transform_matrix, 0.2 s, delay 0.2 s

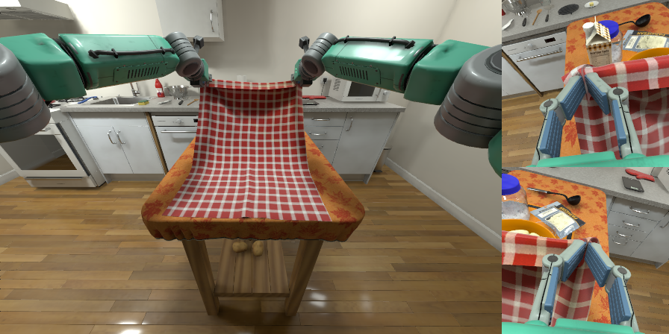R 871 -183 1198, 94 0 -34, 0 -100 0, 3. L 855 178 1198, 94 0 -34, 0 -100 0, 3. Base. Head 0 32. Camera 135 0 1255, 85 0 -53, 0 -100 0
right matrix: 0.340 0.003 0.940 0.871 0.000 -1.000 0.003 -0.183 0.940 -0.001 -0.340 1.198; gripper: 0.003
left matrix: 0.336 0.000 0.942 0.855 -0.002 -1.000 0.001 0.178 0.942 -0.002 -0.336 1.198; gripper: 0.003
base: 0.000 0.000 0.000
head: 0.001 0.550

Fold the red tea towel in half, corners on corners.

right matrix: 0.318 0.002 0.948 0.883 0.007 -1.000 -0.001 -0.182 0.948 0.006 -0.318 1.204; gripper: 0.000
left matrix: 0.313 -0.001 0.950 0.861 -0.002 -1.000 -0.001 0.179 0.950 -0.002 -0.313 1.205; gripper: 0.000
head: 0.004 0.550
